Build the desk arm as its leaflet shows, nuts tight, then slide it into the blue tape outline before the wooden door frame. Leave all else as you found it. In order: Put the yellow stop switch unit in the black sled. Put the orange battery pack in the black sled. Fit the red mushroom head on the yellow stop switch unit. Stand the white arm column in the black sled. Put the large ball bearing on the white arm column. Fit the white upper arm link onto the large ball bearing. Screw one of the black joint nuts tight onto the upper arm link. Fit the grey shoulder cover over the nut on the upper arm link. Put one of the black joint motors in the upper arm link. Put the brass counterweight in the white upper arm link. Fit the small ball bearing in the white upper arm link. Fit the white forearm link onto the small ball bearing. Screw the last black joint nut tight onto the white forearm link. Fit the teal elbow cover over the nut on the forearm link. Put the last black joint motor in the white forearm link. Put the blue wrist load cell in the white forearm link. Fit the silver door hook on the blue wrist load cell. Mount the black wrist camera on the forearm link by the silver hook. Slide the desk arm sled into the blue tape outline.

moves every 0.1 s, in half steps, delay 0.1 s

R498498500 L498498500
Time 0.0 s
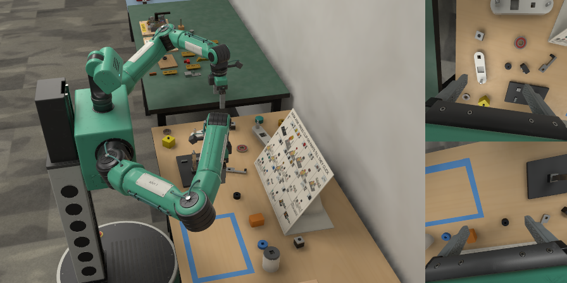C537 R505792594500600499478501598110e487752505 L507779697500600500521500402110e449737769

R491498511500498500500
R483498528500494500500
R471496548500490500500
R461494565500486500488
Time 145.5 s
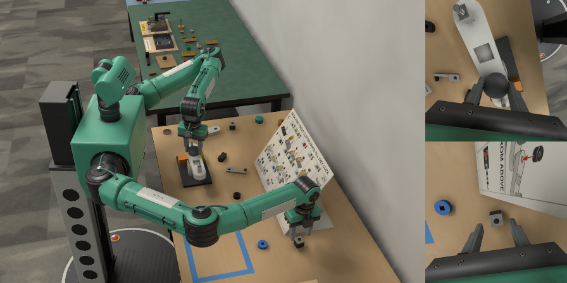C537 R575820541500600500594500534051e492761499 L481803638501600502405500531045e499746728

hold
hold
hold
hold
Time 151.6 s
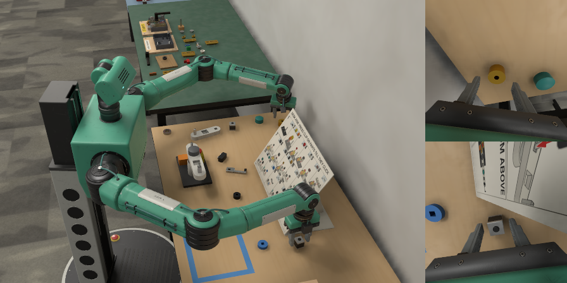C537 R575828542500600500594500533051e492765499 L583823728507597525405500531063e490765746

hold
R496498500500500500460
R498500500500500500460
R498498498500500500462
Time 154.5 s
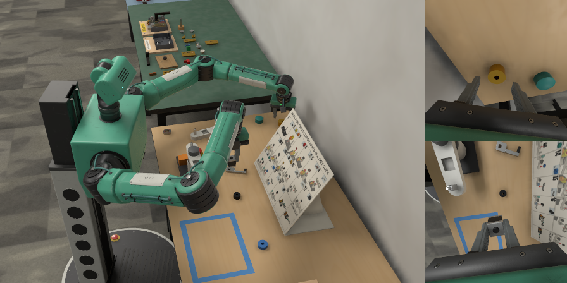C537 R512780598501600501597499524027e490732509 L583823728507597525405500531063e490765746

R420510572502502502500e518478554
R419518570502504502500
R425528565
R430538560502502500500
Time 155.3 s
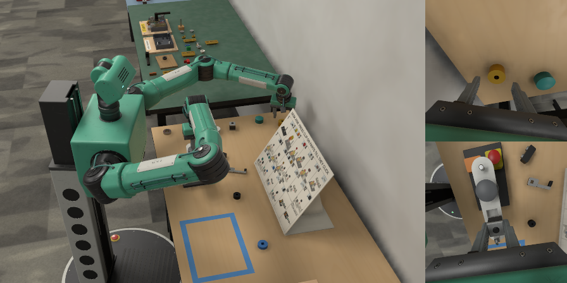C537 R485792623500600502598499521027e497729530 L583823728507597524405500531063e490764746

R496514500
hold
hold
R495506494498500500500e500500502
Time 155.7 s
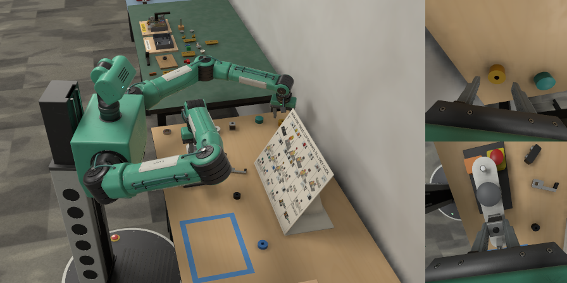C537 R484796624500600503598499521027e498731531 L583823728507597525405500531063e490764746

R495516491496500500500e500500502
R495516493
R498512496
R498512498
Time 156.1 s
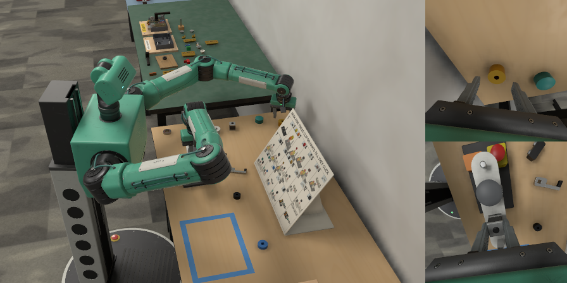C537 R484799623500600501598500521027e499731532 L583823728507597525405500531063e490764746

R498514498
R498508498
hold
hold
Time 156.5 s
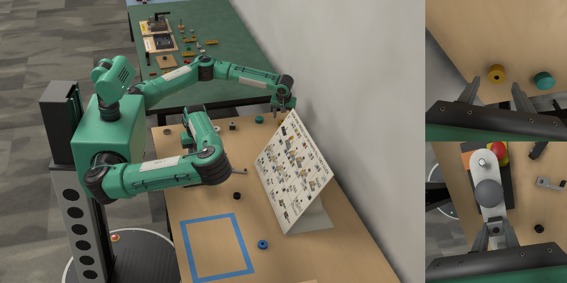C537 R484802623500600501598500521027e499732532 L583823728507597525405500531063e490764746

R498504498
R500510498
R500508498
hold
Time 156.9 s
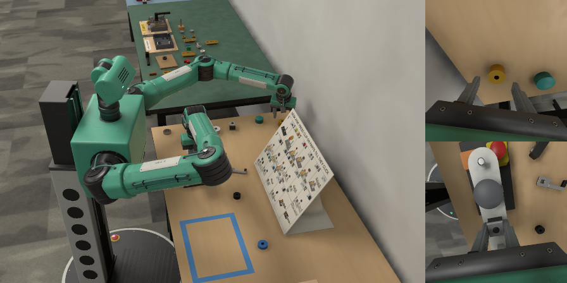C537 R484803623500600501598500521027e499733532 L583823728507597525405500531063e490764746

hold
R498500498500498500511
R498498498
hold
hold
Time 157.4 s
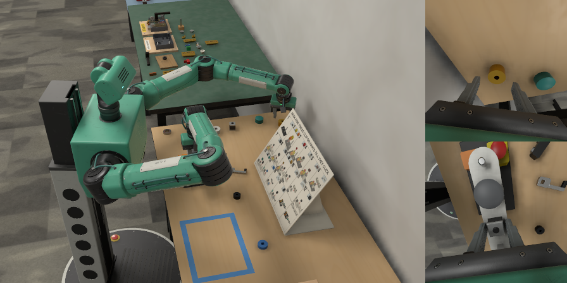C537 R484803623499600501598500522038e500733532 L583823728507597525405500531063e490765746

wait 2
R498478498
R502456496500502500500
R510442483500510500500
R520436466500516500500
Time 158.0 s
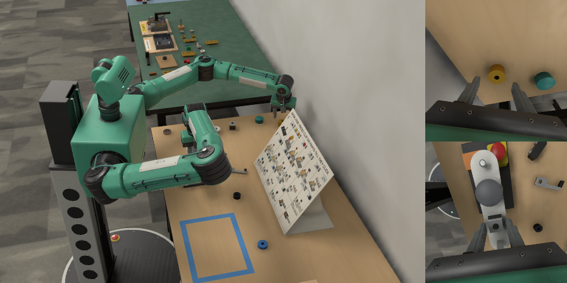C537 R484799622500600501598500521038e498731531 L583823728507597525405500531063e490764746

R536448446500524500500
R547464432500532500500
R548480428500536500500e470500433
R548490430500536500500e471502437
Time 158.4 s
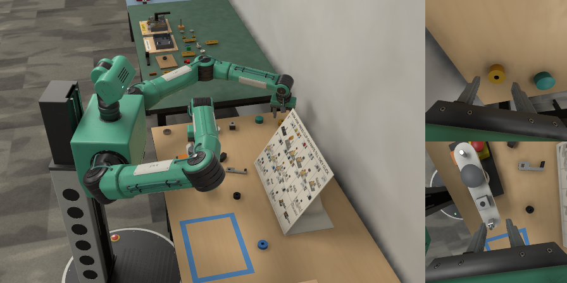C537 R493787610500600501600500499038e491727515 L583823728507597525405500531063e490764746

R550500430498534500500e473510443
R549508432498534500500
R541512439500530498500
R535512450500524498500
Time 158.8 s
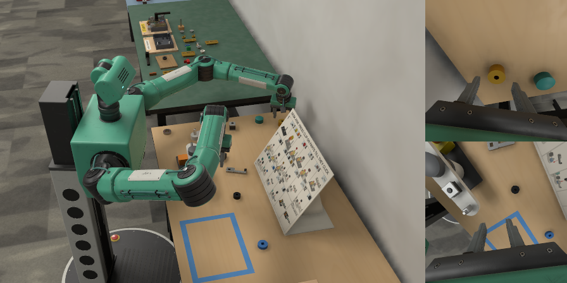C537 R504788595499600501596501473038e485730503 L583823728507597524405500531063e490765746

R524512463498518500500
R513508476498512500500
R505504489
hold
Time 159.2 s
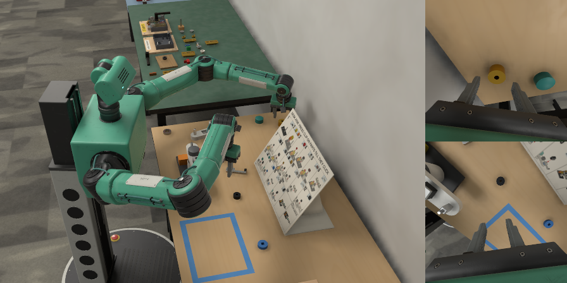C537 R509790588499600500592501461038e483732499 L583823728507597525405500531063e490765746

hold
R498498498 L498514498
L498528498502500498500
L498528498
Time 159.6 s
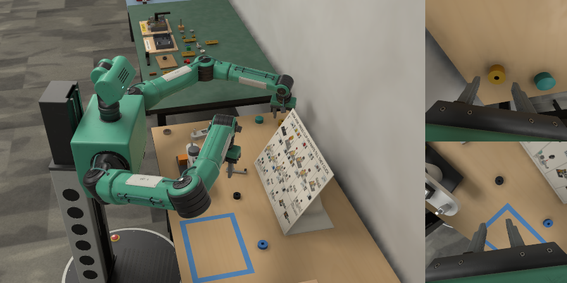C537 R509790588500600500592500462038e483732499 L583824728507597525405500531063e490765746

L498520498
L498512498
L498506498
L498502498
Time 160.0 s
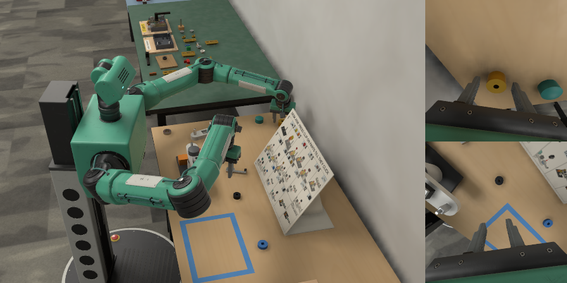C537 R509790588500600500592500462038e483732499 L583830728508596525405500531063e490768746

hold
L498498498500500500460
L498498498500500500460
L498498498500500500460
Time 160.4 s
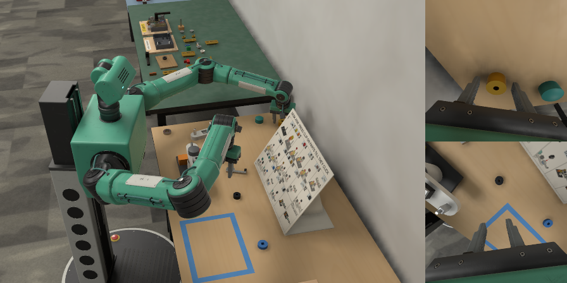C537 R509790588500600500592500462038e483732499 L583830728508596525405500531044e490768746

L498496498500500500463
hold
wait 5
L492478497
L485458490500498500500
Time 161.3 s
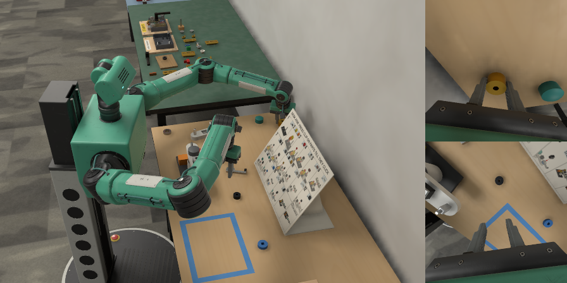C537 R509790588500600500592500462038e483732499 L583830728508596525405500531037e490768746

L469448475500494498500e491474509
L450444463500490500500
L434446453500486500500
L427450444500484500500
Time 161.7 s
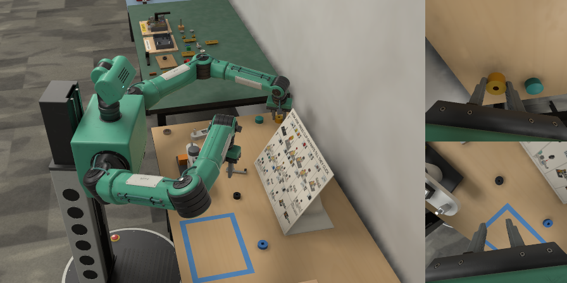C537 R509790588500600500592500462038e483732499 L577821723508596525404501526037e487763749

L423454440500484502500
L419460441500484502500
L417462439500482500500e487484510
L419464439498482500500e494484503
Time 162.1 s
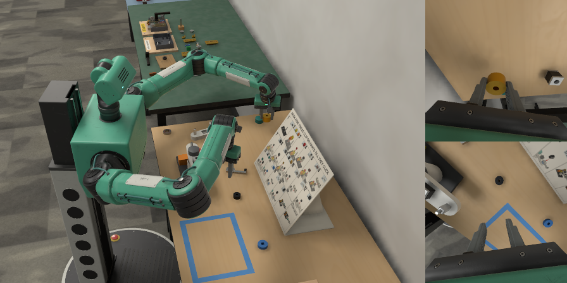C537 R509790588500600500592500462038e483732499 L558810709505596527401501513036e482759754

L416466437498482502500e498488500
L416468437500482502500e502484496
L416470437500482502500e503472492
L416472437500482502500e503462490
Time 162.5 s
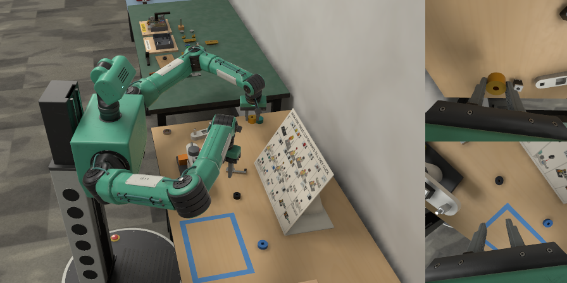C537 R509790588500600500592500462038e483732499 L540804696501596527400501500036e480754754

L414474435500482502500e502448486
L414476435500482500500e506454481
L416476435500482500500e512470481
L416478435498482502500e513462474
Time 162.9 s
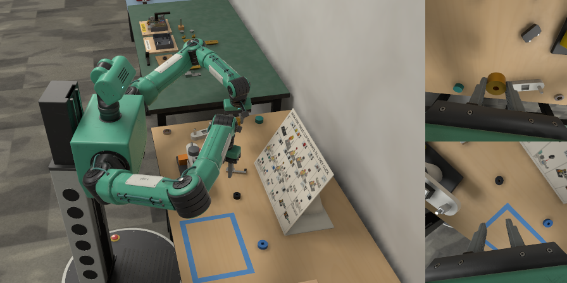C537 R509790588500600500592500462038e483732499 L523799684498596527401502488036e481747752

L414482435498482502500e513450468
L412482435500482502500e516456464
L414484433500482502500e522464461
L416488435500482500500e525468455
